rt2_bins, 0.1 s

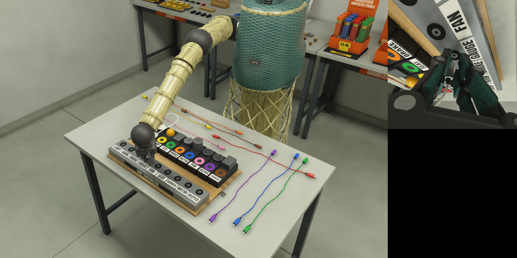R 917 -247 98, -44 -25 -86, 49 -87 1, 14. Base. Camera 1792 375 1034, -72 -34 -60, -41 91 -1

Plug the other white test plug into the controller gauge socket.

0 129 127 125 127 127 128 255 128 128 128
